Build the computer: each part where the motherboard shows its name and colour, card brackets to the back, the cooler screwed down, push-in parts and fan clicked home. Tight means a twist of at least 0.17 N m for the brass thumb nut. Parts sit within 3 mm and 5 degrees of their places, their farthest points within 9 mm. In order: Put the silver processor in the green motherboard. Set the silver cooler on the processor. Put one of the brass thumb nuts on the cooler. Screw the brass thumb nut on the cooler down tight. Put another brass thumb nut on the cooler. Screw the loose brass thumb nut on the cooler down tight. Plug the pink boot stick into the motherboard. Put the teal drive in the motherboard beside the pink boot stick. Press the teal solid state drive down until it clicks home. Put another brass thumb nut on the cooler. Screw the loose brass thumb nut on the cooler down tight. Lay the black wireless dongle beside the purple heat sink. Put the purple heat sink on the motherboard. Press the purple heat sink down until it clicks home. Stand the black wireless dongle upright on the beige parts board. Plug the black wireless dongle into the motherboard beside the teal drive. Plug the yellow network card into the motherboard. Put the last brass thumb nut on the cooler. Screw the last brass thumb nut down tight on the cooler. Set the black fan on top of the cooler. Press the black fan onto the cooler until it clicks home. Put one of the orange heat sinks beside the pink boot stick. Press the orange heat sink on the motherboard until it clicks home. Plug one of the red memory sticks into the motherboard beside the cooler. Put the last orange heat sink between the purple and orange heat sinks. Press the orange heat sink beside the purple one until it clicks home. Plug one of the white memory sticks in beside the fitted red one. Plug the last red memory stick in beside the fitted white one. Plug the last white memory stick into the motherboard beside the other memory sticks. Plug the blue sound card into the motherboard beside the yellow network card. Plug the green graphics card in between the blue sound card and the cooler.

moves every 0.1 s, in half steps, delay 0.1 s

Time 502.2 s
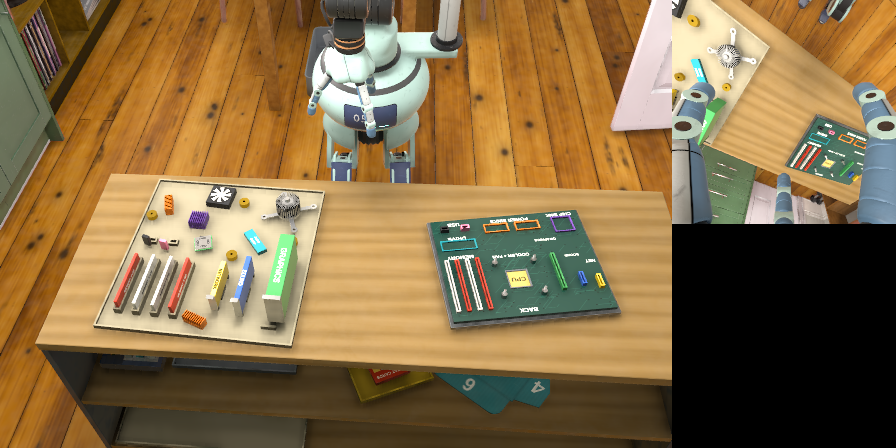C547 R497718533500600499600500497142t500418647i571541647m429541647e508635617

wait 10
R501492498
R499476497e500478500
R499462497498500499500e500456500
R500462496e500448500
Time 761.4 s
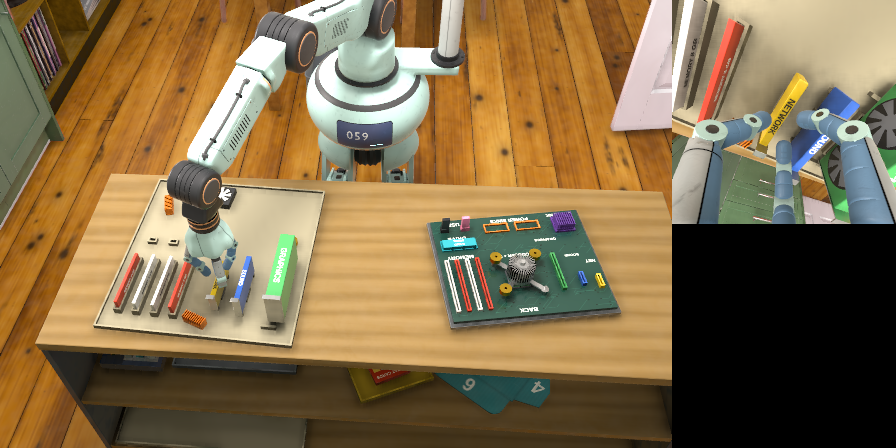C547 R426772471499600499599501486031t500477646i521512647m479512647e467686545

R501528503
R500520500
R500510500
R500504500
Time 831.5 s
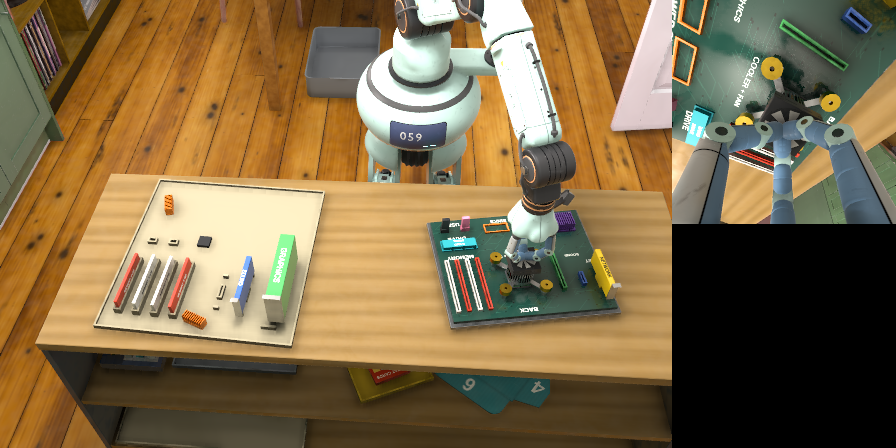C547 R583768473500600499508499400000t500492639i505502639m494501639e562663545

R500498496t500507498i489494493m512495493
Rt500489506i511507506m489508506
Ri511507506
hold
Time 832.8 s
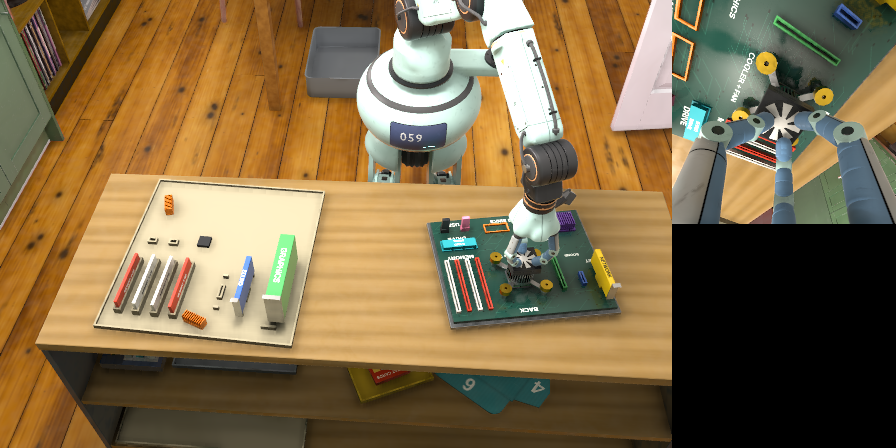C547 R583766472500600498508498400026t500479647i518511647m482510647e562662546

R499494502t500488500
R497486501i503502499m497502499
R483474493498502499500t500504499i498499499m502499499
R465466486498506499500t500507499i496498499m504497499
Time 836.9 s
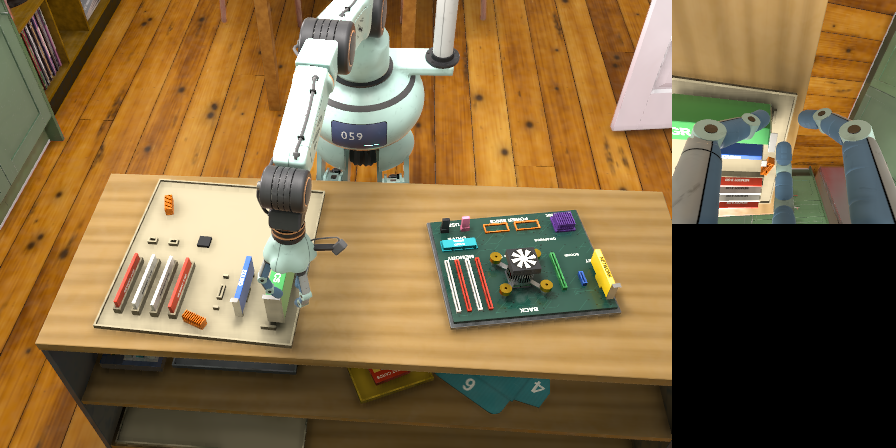C547 R465757447496599490454489412035t500474647i522513647m478513646e487683537

B499461500
B499461500
B500462499
B500462499
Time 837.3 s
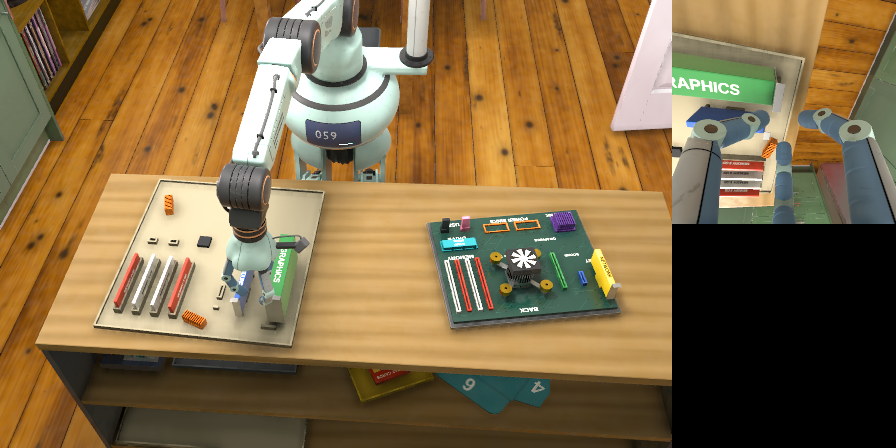C547 R448757448496599490454489412035t500474647i522513647m478513646e470683539

B500464500
B500465500
B500468500
B500469500
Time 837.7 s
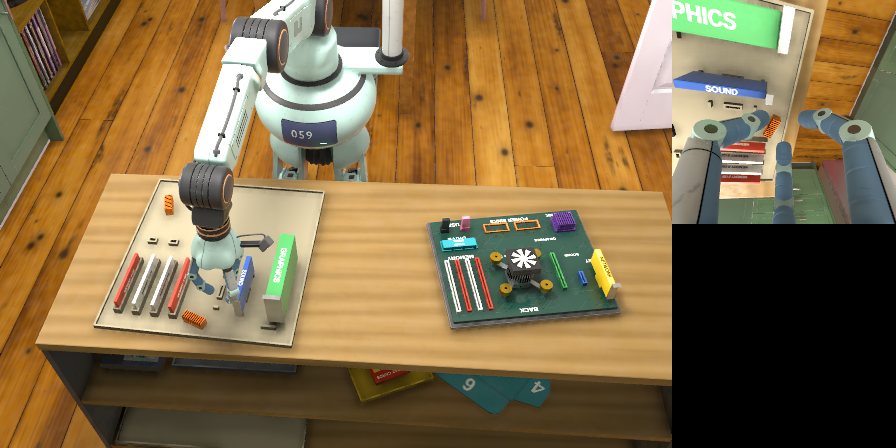C547 R432757450496599490454489412035t500474647i522513647m478513646e454683540

B500472500
B500474500
B500477500
B500480500
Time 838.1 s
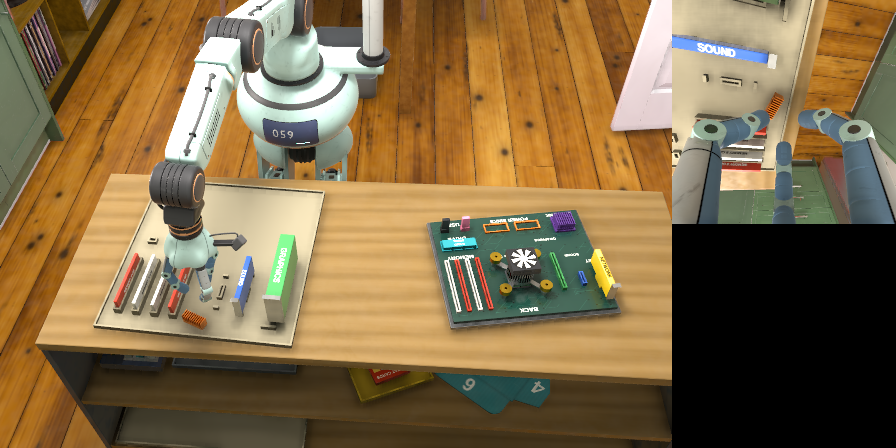C547 R420757451496599490454489412035t500474647i522513647m478513646e442683541

B500484500
B500487500
B500490500
B500493500
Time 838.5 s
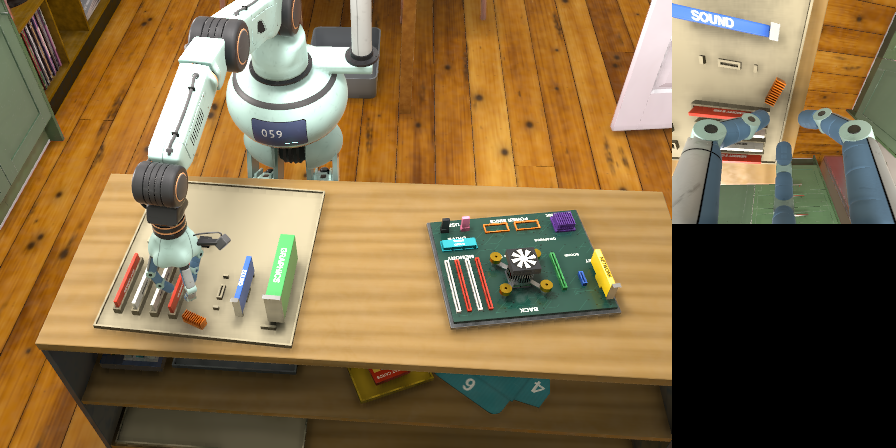C547 R414757451496599490454489412035t500474647i522513647m478513646e434683542

hold
hold
hold
R502510501
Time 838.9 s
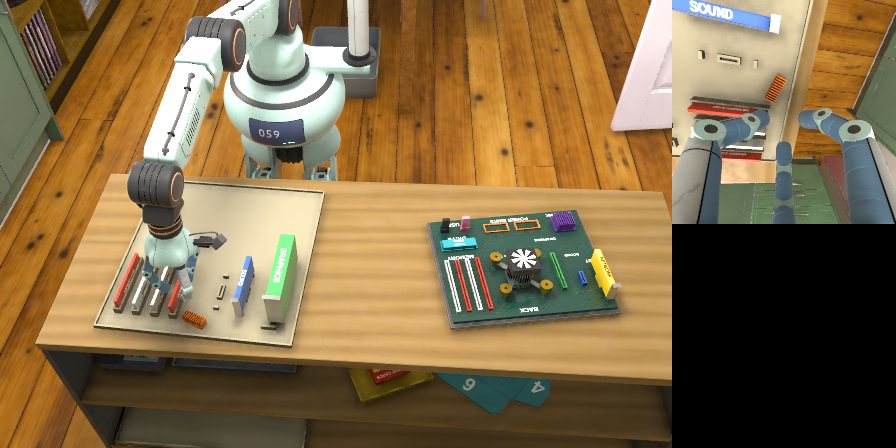C547 R412757451496599490454489412035t500474647i522513647m478513646e433683542

R500524500
R500544500
R502562501
R504568501
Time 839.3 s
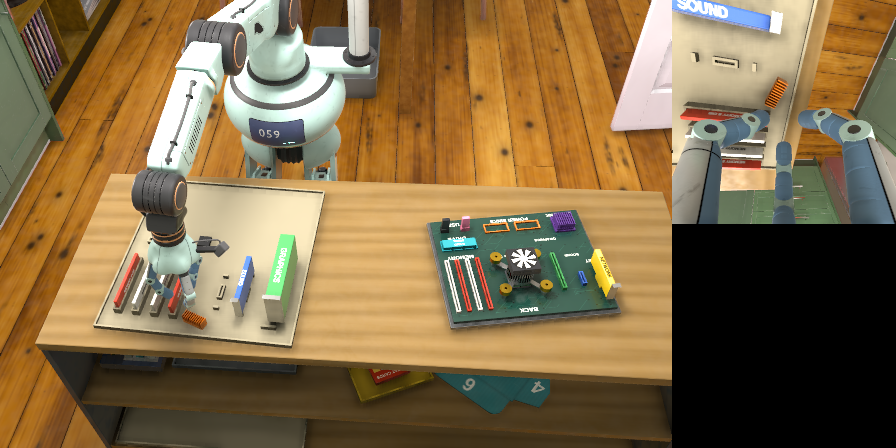C547 R413764451496599490454489412035t500474647i522513647m478513646e433685541

R504566501
R501550503
R500530500
R500514500
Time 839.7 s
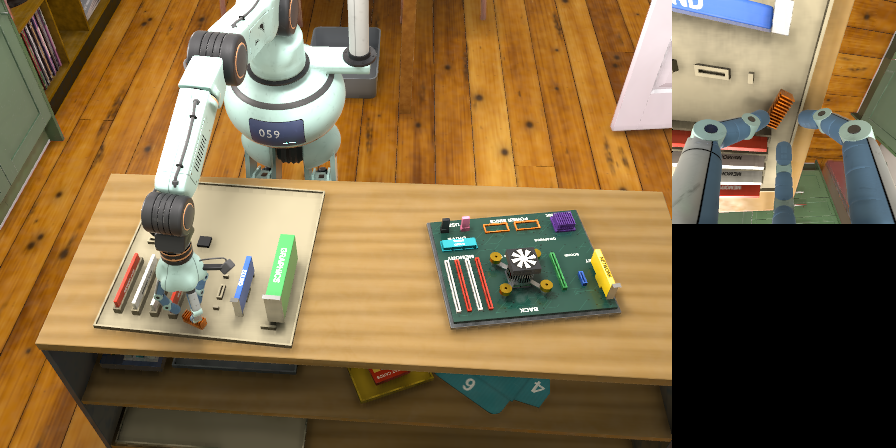C547 R413776452496599490454489412035t500474647i522513647m478513646e433690540

hold
hold
R500506500
R499514497499500502500
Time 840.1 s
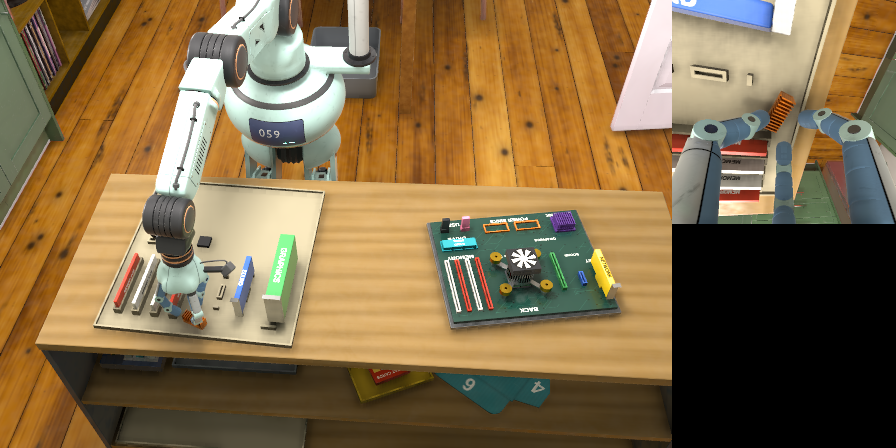C547 R413777452496599490454489412035t500474647i522513647m478513646e432691540

R499524497
R499530497
R500528500
R500520500
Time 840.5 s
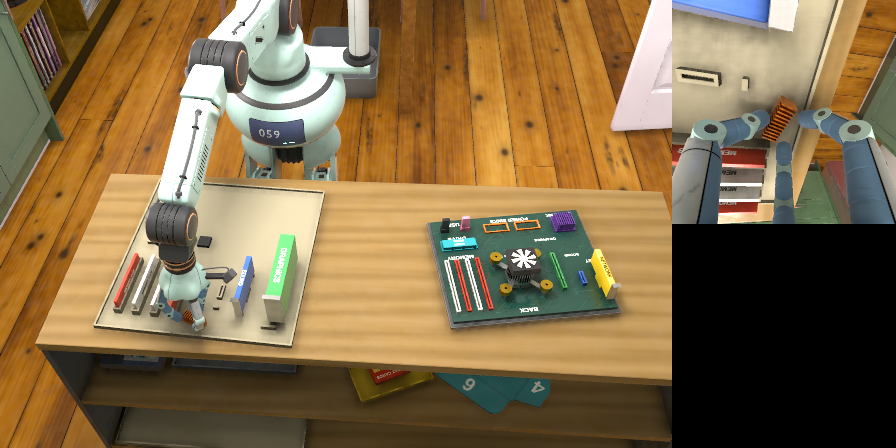C547 R413783451495599490454488412035t500474647i522513647m478513646e432694539

R500510500
hold
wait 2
Rt500506500i496498500m504498500
hold
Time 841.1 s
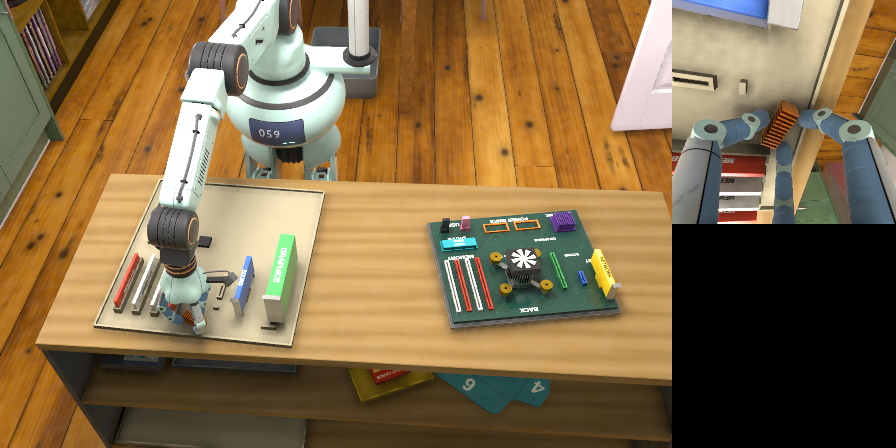C547 R413785451495599490454488412035t500474647i522513647m478513646e432695538

Rt500506500i496498500
Rt500501499i496497500m504498500
Ri495497500m504497500
Rt500500499i495497500m504497500
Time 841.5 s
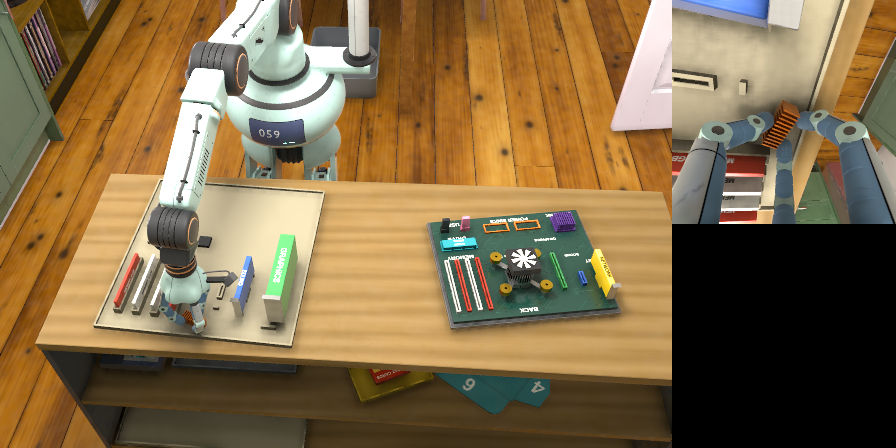C547 R413785451495599490454488412027t500479647i519511647m481511647e432695538

Ri500499500m505497500
Rt500501500m505497500
Rm505496500
Rm506496499
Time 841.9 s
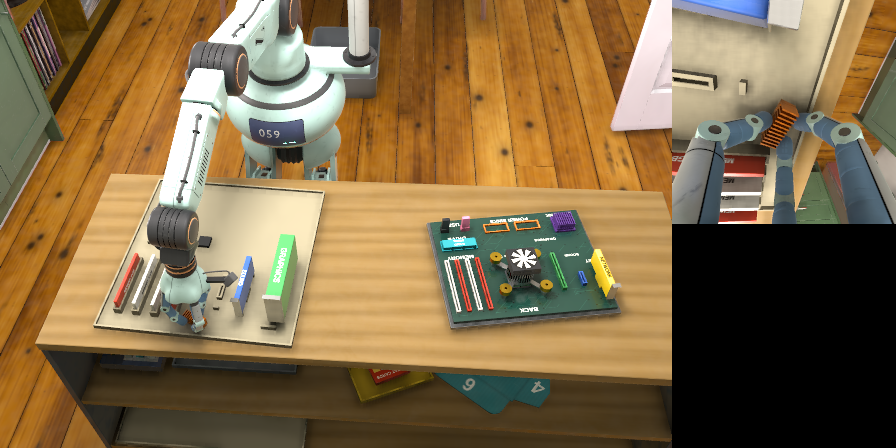C547 R413785451495599490454488412023t500478647i516510647m485509647e432695538

Rm506495499
Rm506495499
Rm506495499
Rt500505498i495497498m505496497
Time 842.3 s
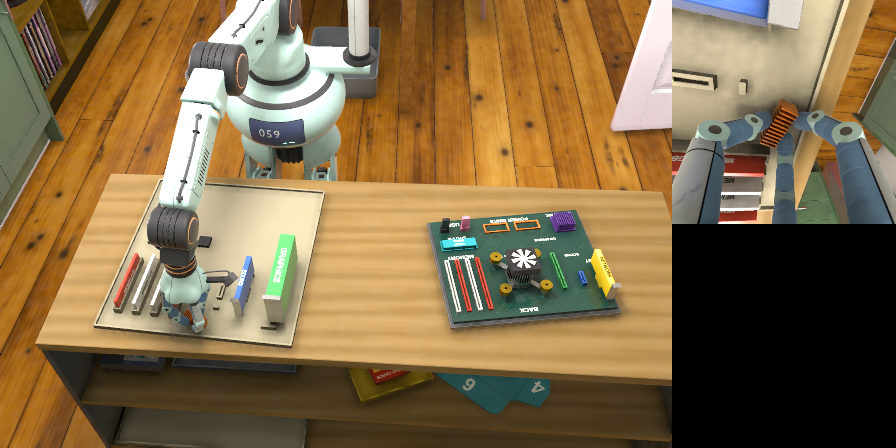C547 R413785451495599490454488412021t500477647i517510647m489508648e432695538

Rt500507497i493496497m506494495
hold
R500494500t500507498m505494496
R500484500i498498499
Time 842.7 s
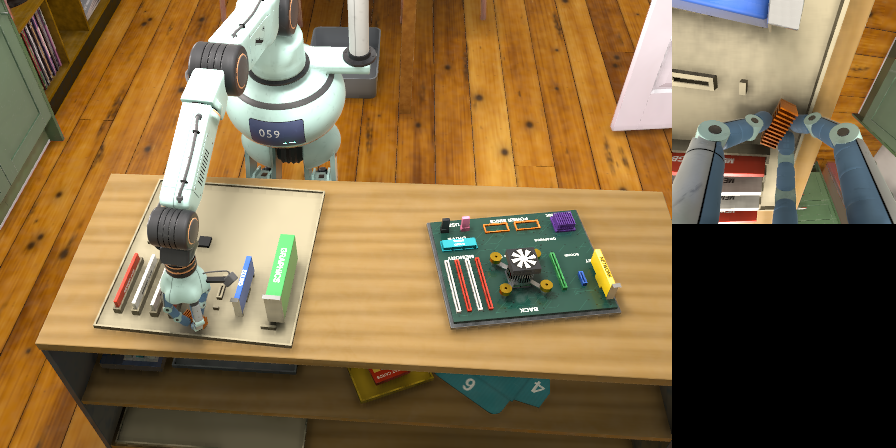C547 R413785451495599490454488412016t500478647i513508645m492508647e432695538

R500468500
R502448501
R508426501
R517408505502498501500
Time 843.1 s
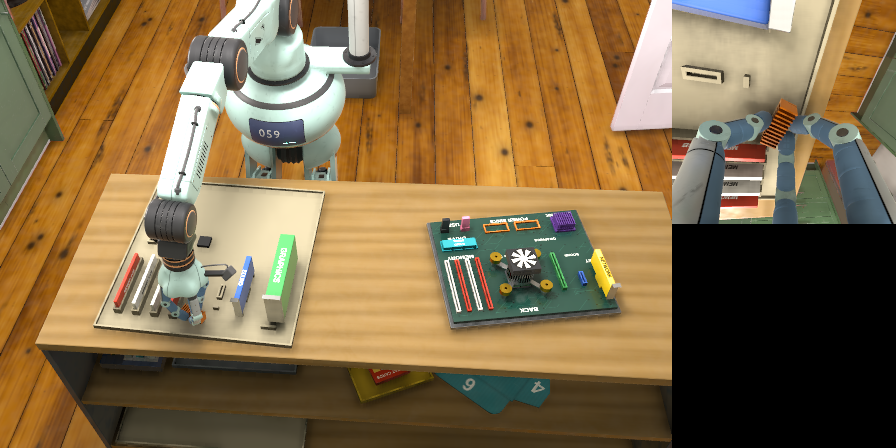C547 R413778451495599490454488412016t500478647i512508645m492508647e433691539

R532408511502496501500t500507497i499498499m503493497
R549420517500494500500
R568442525500492500500
R584464531502490501500
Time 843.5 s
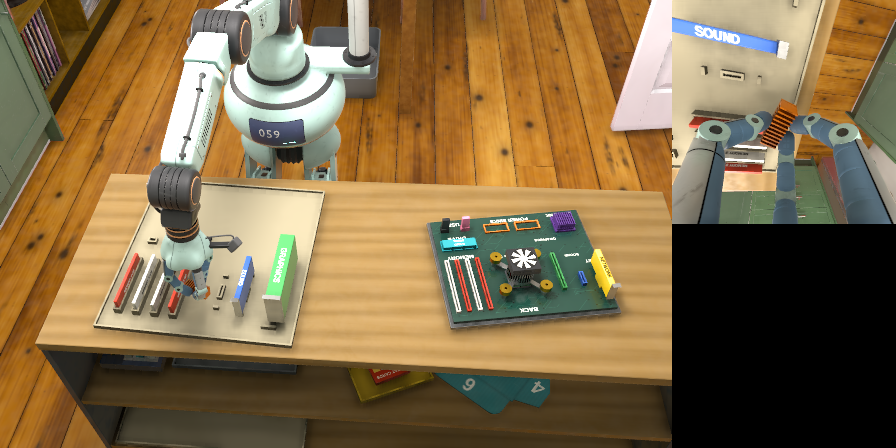C547 R420759453495599489456488411015t500478647i512508645m492508647e437678544

R598480535502490501500
R602494536500490500500i500498500m503492497
R599502537501490498500
R601504538501490498500
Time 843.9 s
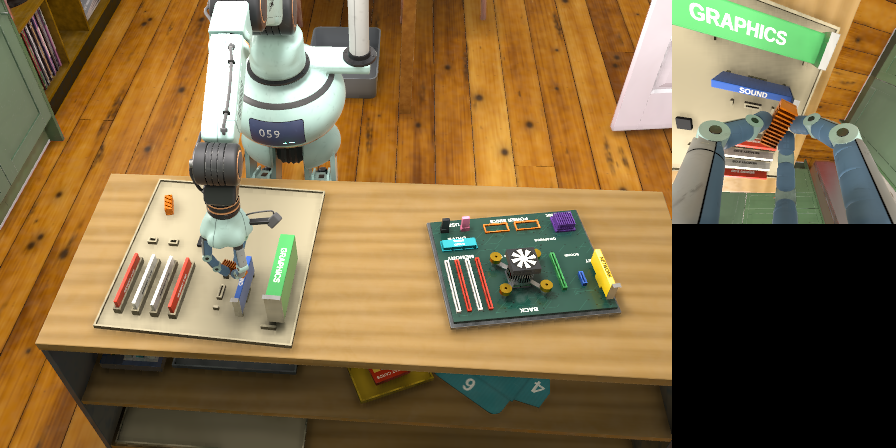C547 R440754460495599489463488408015t500478647i512508645m492507647e446665550

R600504535501490498500
R602502536500490500500
R602502536502490501500
R600502535503490499500
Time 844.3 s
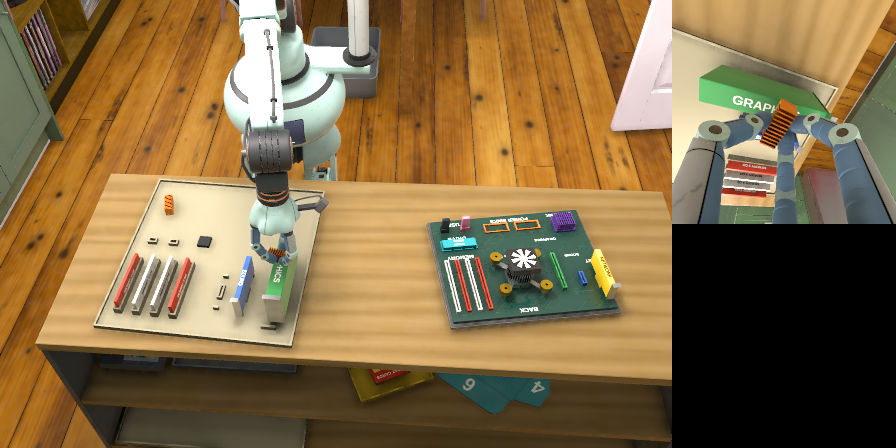C547 R462755468496599489470488405016t500477647i512508646m492507647e457658554

R600504535501490498500
R602504536501492498500
R602502536500490500500
R602504536500490500500
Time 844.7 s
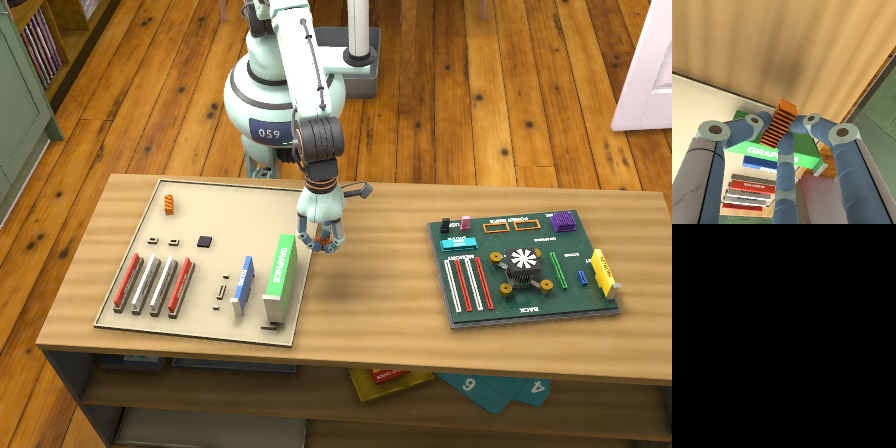C547 R484756476497599489477489403016t500477647i512508646m492507647e466656558

R600504535501490498500
R602504536501490498500
R602504536500490500500t500508497i501497500m503493498
R598504535500490500500
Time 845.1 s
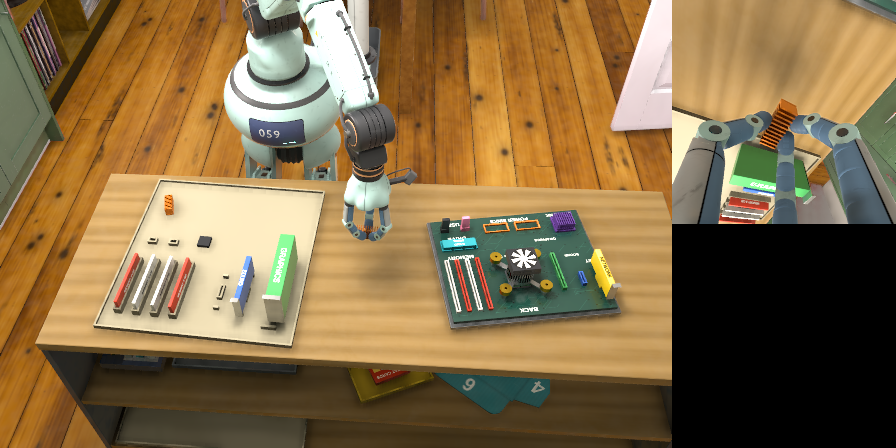C547 R507757483498599489484489402016t500477647i512508646m492507647e477656561

R598502535501490498500
R602502536501490498500
R602504536500490500500
R602504536500490500500
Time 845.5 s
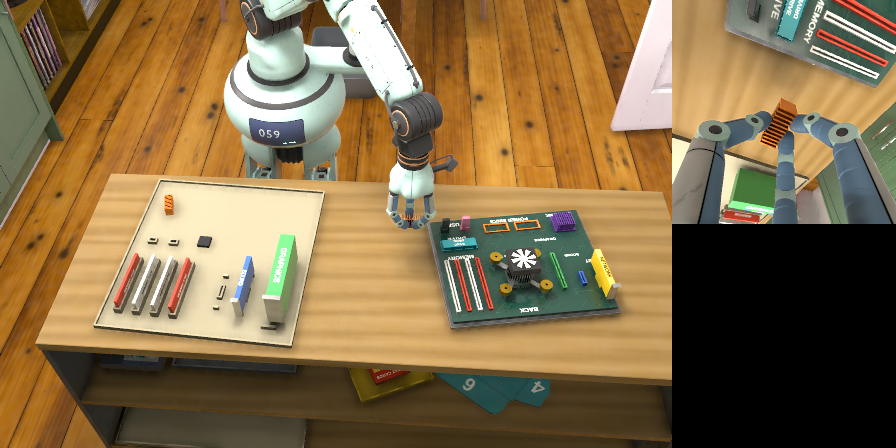C547 R529757491499599489492489401016t500477647i513507646m492507647e487658564

R602504536501490498500
R600504535501490498500
R600506535501490498500
R598512535500490500500
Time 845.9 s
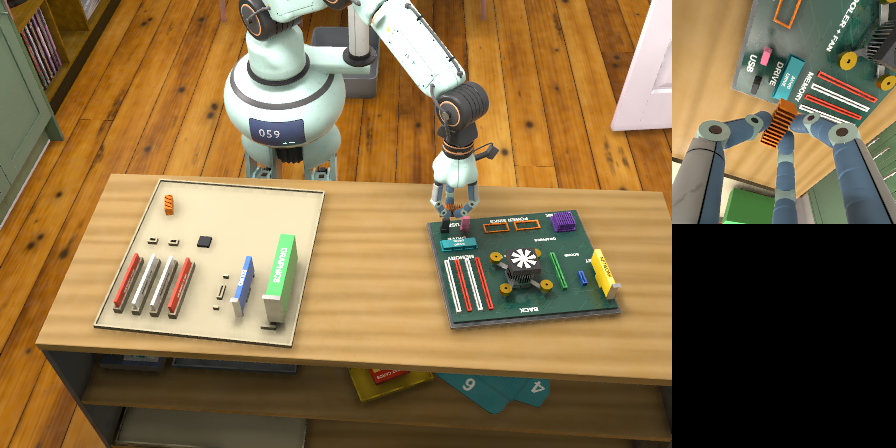C547 R551758499500599489499489401016t500477647i513507646m492507647e499664567

R594524533500490500500
R583540529501492498500
R564552523501494498500
R540560514500494500500
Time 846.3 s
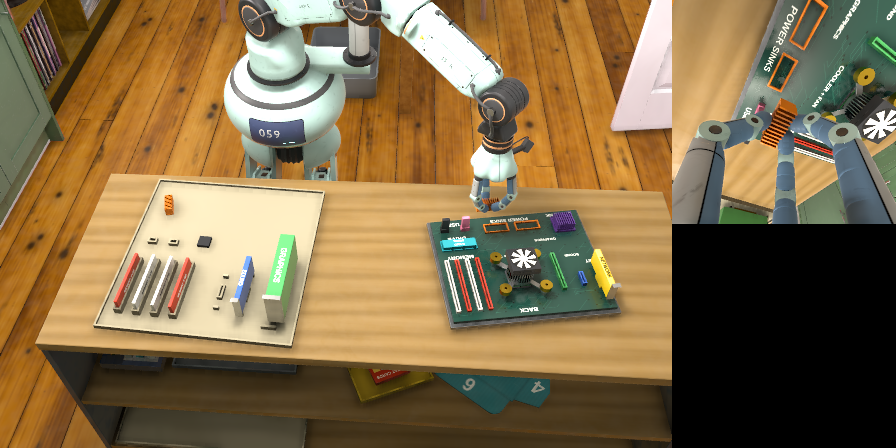C547 R572763506500599489506489401016t500477647i513507646m492507647e510676569

R521554506
R507538503
R502520501499500497500
R500508500
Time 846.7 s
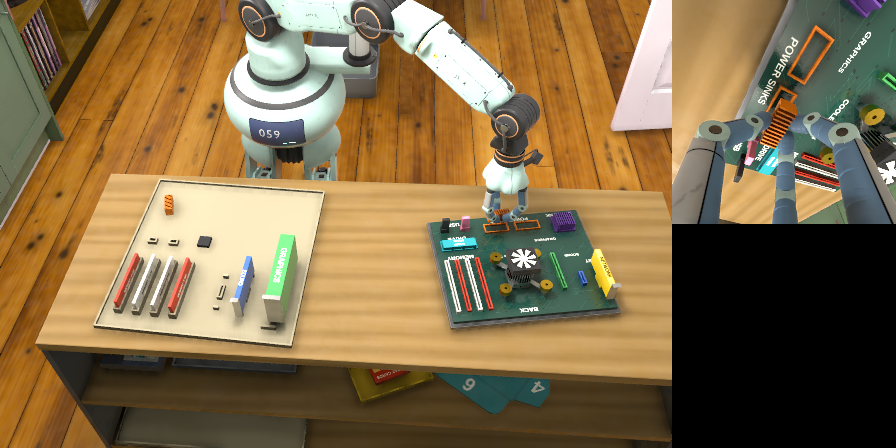C547 R577774508500599489509489401016t500477647i513507646m492507647e515684568

R500502500
hold
hold
R499508497
R499516497501500498500
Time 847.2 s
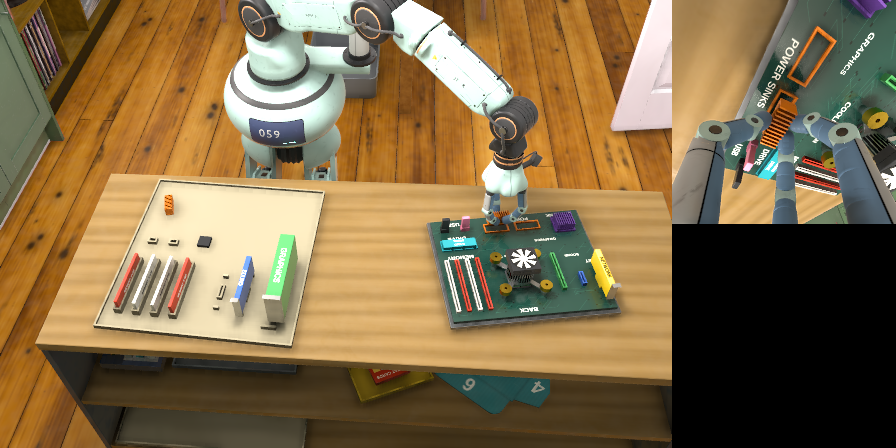C547 R578775508501599489508489401016t500477647i513507646m492507647e515684568

R501520498
R501518498
R501514498
R498512499
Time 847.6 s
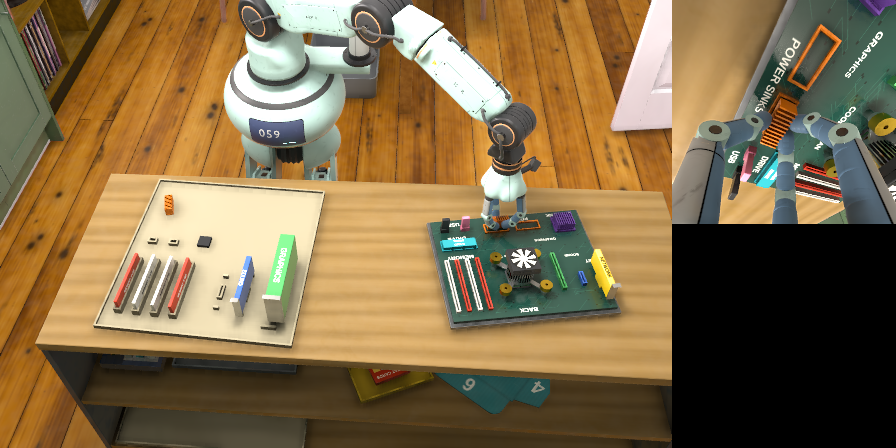C547 R578779507502599489508489401016t500477647i513507646m492507647e515687567

hold
hold
hold
hold
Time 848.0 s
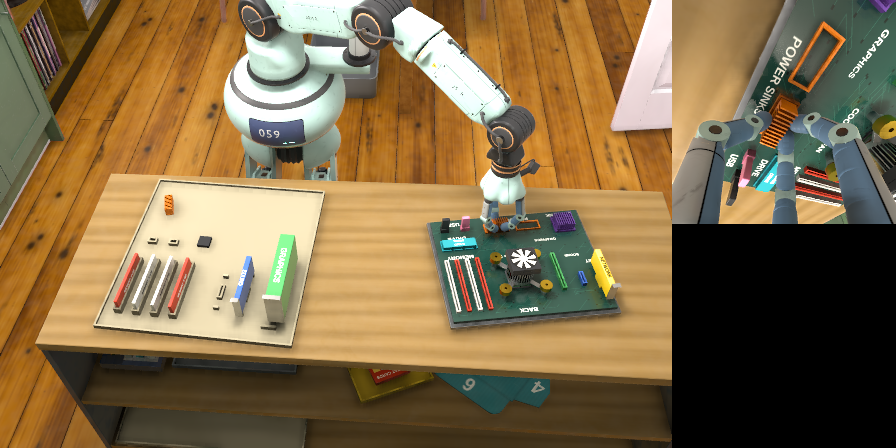C547 R577781507502599489508489401016t500478647i513507646m492507647e515687567

R500502500t500506498i500498500m502495498
Rt500502499i500499500m501498499
Rt500499500i501500500m499501500
Rt500497500i503501500m497501500
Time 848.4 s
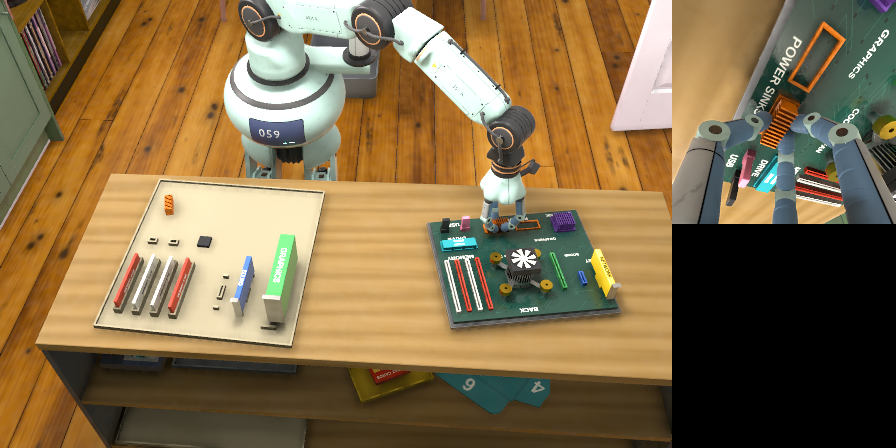C547 R577781507502599489508489401016t500477647i513508646m492508647e515687567

Rt500495500i505502500m495502500
Rt500493499i509504500m485506499
Rt500497499m486505499
Rt500503500i504503501m491503500
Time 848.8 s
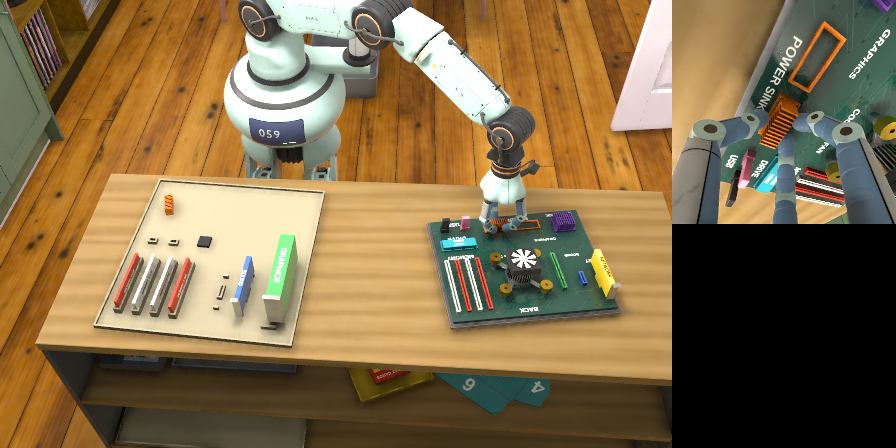C547 R577781507502599489508489401026t500472647i517510646m487510647e515687567

hold
R500496500t500504500m500499500
R500494500
R500488500
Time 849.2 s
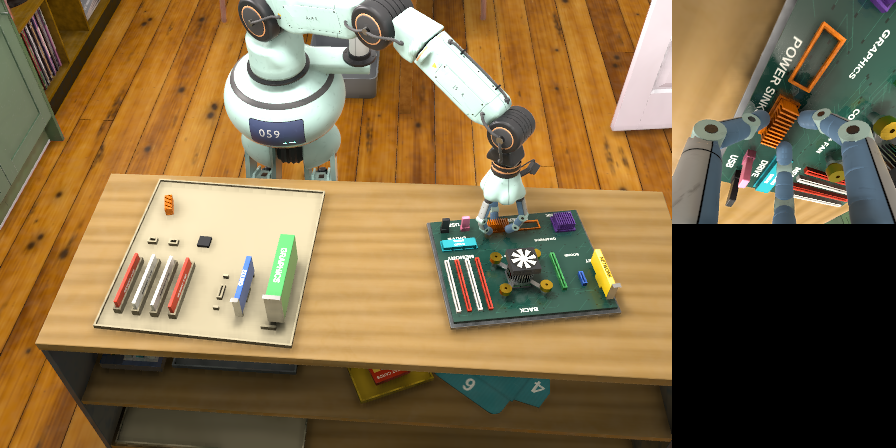C547 R577781507502599489508489401034t500475647i521513647m478513647e515687567

R500482500
R500478500
R500480500
R500488500
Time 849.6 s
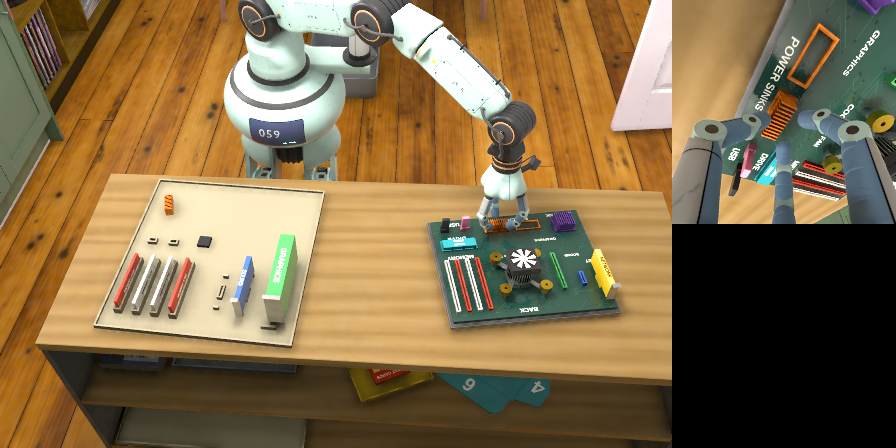C547 R577777507502599489508489401033t500476647i521513647m478512646e515685568

hold
hold
R502500501502502501500t500506500i494496499m505497500
R502502501504502500500t500512500i489493499m510494500
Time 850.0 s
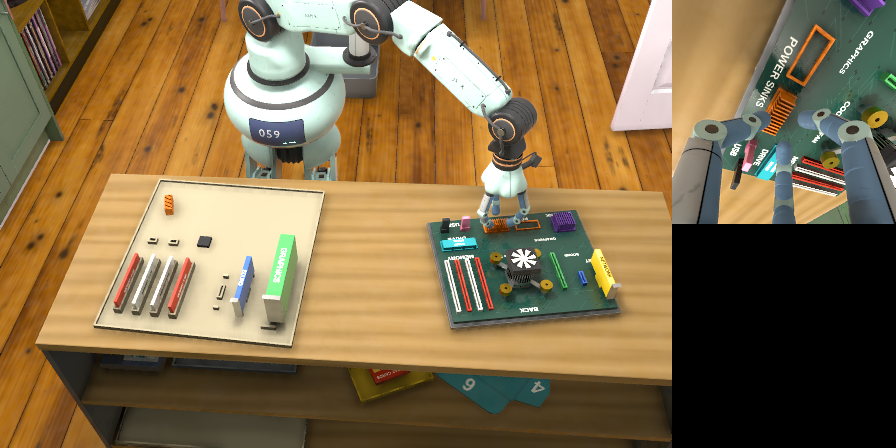C547 R577776507502599489508489401033t500476647i521513647m478512646e514684568

R501506503510500502500t500512500i489493500m510494500
R501506503512500503500t500503500i498498500m503498500
R501506503510500502500t500512494i485491491m515491491
R501506503508500501500t500503500i497499500m504498500
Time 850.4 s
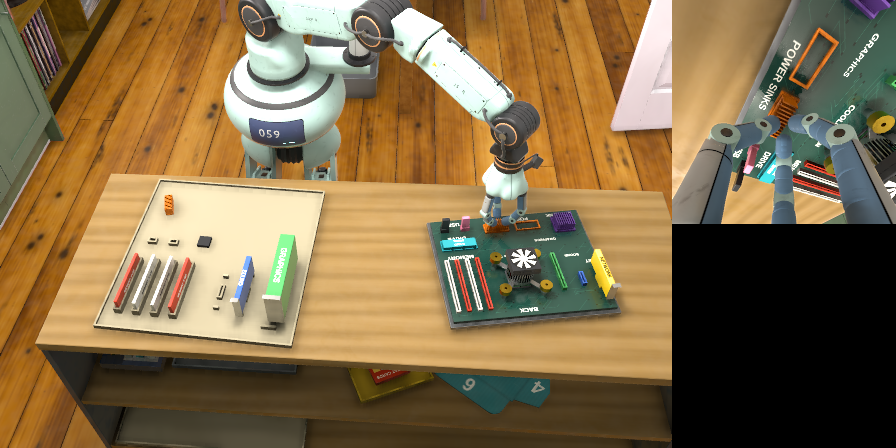C547 R578777508501600495508495400012t500487647i512507647m487507647e515689566

R499510502t500512495i485491492m515492492
R500516500t500513493i483490488m517491489
R500524500t500516490i479488484m520489485
R501534498t500524483i471483473m528484474
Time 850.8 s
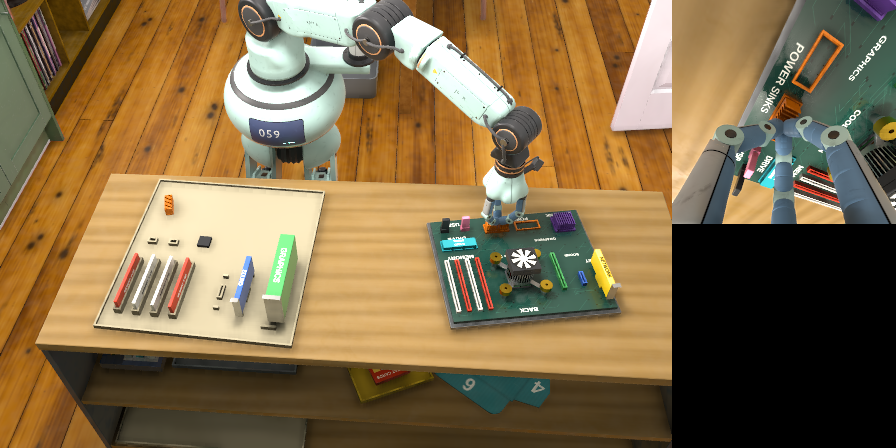C547 R578778508500600499508499400000t500493644i506503644m494503644e516692565

R501542496t500520487i474485478m525486479
R501546496t500516491i479488484m520489485
R501546496t500517490i477487482m522488483
Rt500518489i476486480m523487481
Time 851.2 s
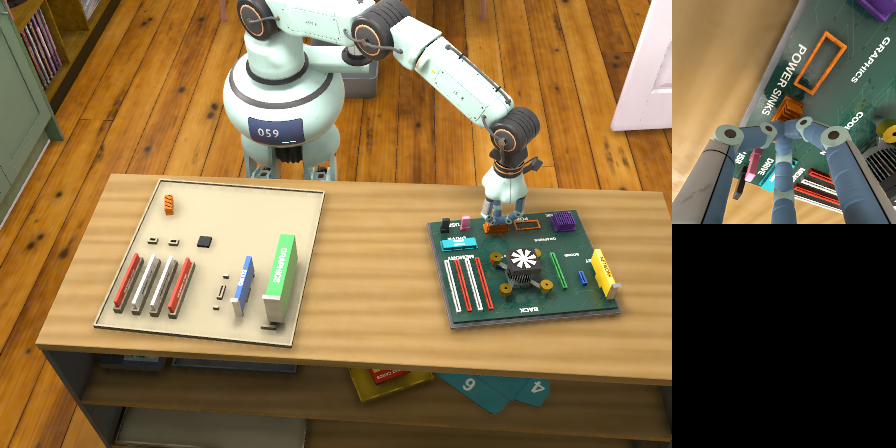C547 R578779509501600499508499400000t500494643i505503643m495503643e516694565

R500536494
R500524494
R502512494m524486480
R502502494
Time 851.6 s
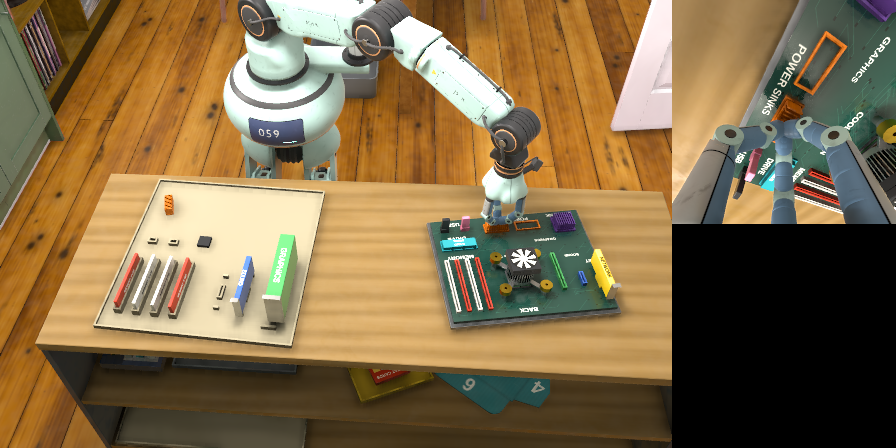C547 R578778509501600499508499400000t500494643i505503643m495503643e516693565

R501502496m523487481
R501502498t500498501i499500500m500500501
Rt500506497i489494494m511494494
Rt500514491i480489485m520489485
Rt500496502i503502502m497502502
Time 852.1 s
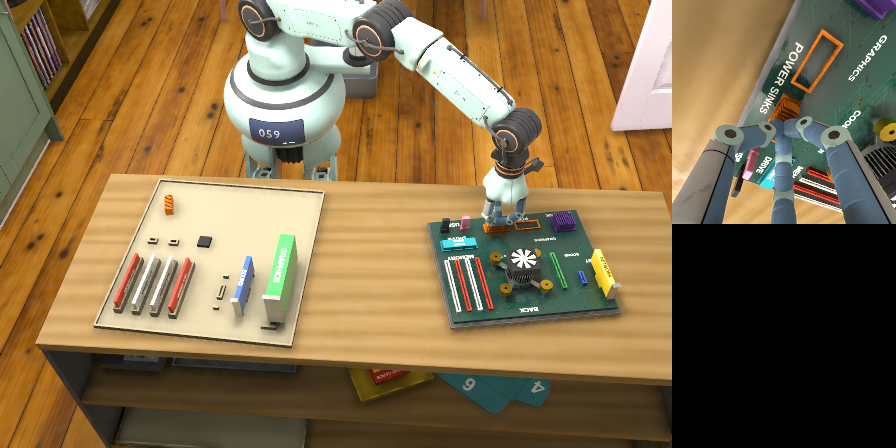C547 R578778508500600499508499400000t500493644i505503644m494503644e516693565

R500500500t500493502i506504502m494504502
R500498500t500490502i509506502m491506502
R499492502t500490502i510506502m491506502
R499480502t500492501i508505501m493504501
R496456499
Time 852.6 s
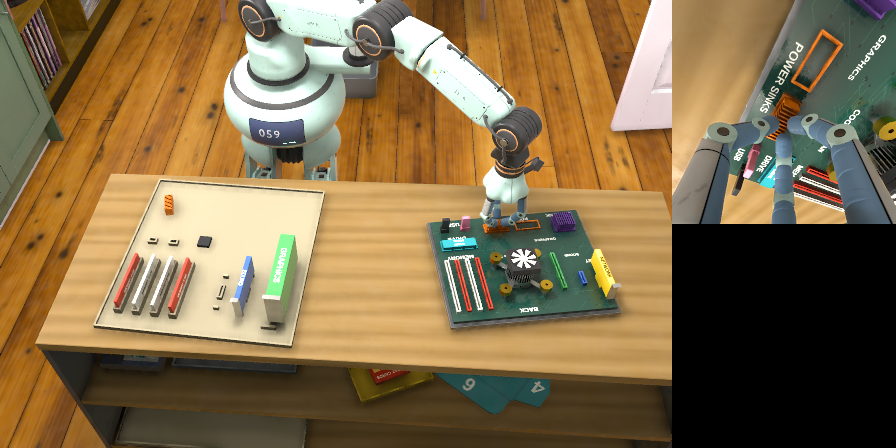C547 R578777508500600499508499400014t500484646i513508646m487508646e516692565

R490436498500498500500i502501500m498501500
R470430495500494500500
R445436491500490500500
R419452487500486500500
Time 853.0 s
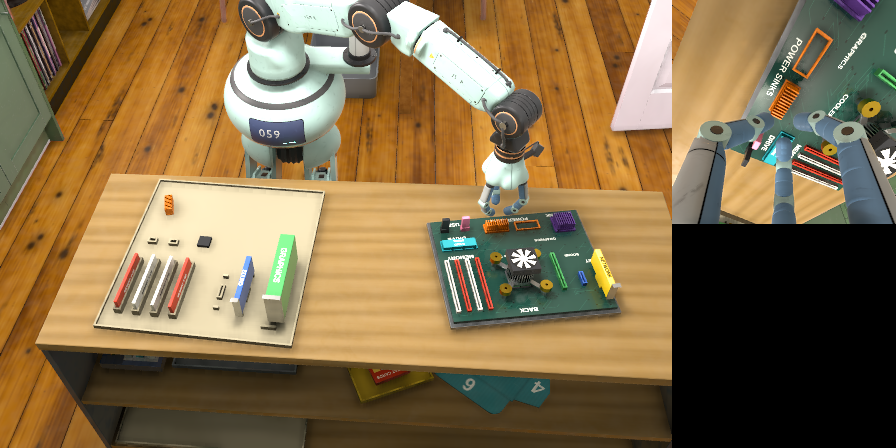C547 R575765508500600499510499401024t500480646i517510646m483510647e513683566

R399468484502482501500
R391484483502480501500
R391494483500478500500
R389500482500478500500
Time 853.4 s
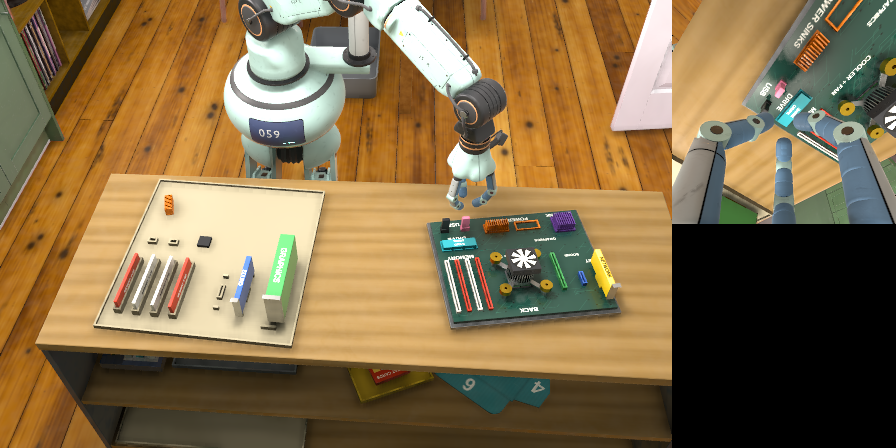C547 R554758504501600499522499403024t500480646i517510646m483510647e500666566

R388500484502478501500
R388500484501480503500
R389500482501480503500
R387500481499478502500
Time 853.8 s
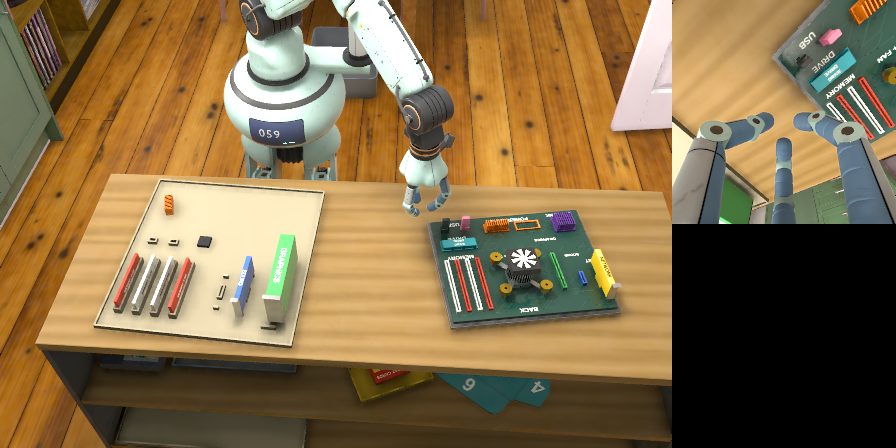C547 R530758501501600499538499407024t500480646i517510646m483510647e487656566

R389500482500478500500
R389500482502480501500
R389500482501480503500
R391500483499478502500
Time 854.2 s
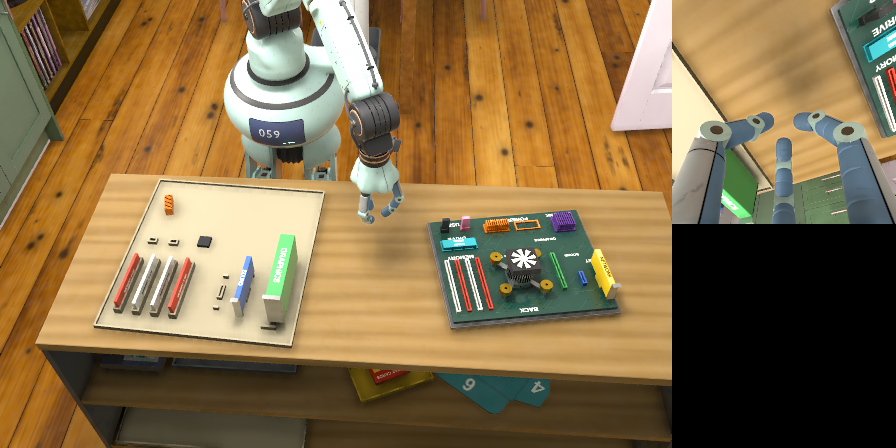C547 R506758497501600499552499415024t500480646i517510646m483510647e475651565

R393500483500478500500
R389500482500480500500
R389500482499480502500
R389500482499478502500
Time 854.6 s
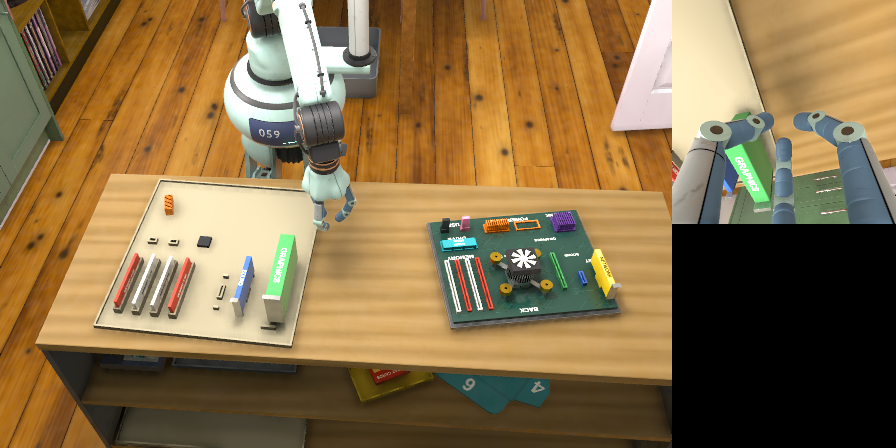C547 R481758493501600499565499424024t500480646i517510646m483510647e463648565

R391500483501478503500
R391500481501480503500
R390500480499480502500
R389500482500478500500
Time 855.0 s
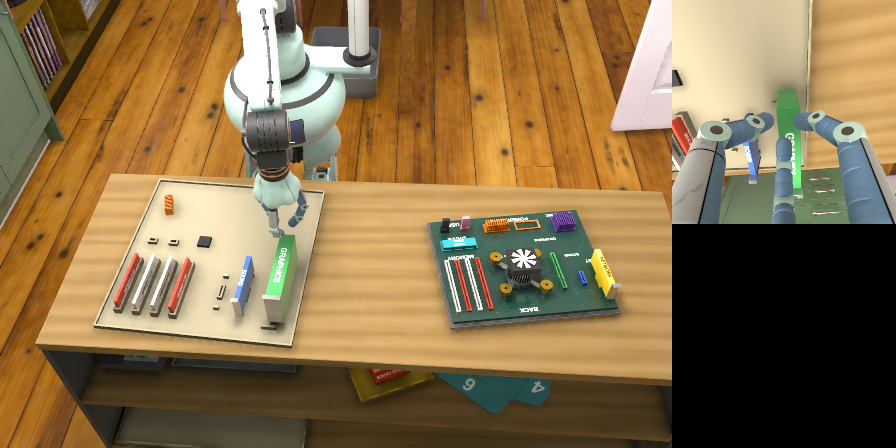C547 R457758490500600500577500436024t500480646i517510646m483510647e453649563

R391500483500478500500
R391502481499478502500
R390500480499480502500
R389500482499480502500
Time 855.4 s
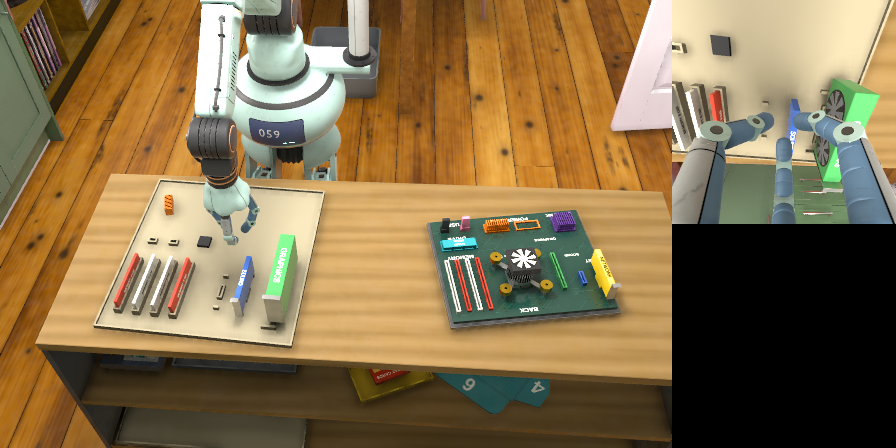C547 R433758486500600500586499449024t500480646i517510646m483510647e442651560

R389500482499478502500
R389502482500478500500
R389502482498480499500
R389504482497480501500
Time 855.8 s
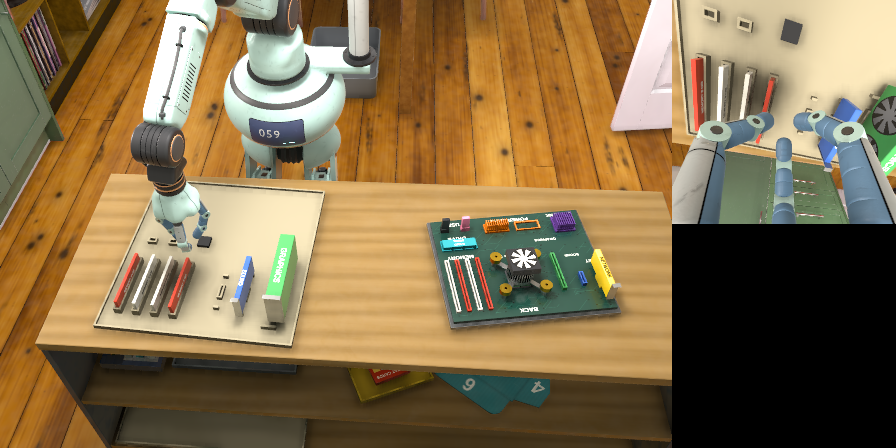C547 R408758482500600500593500464024t500480646i517510646m483510647e430658557

R393510481499478502500
R403526483499480502500
R412542484499482502500
R440556489499488502500
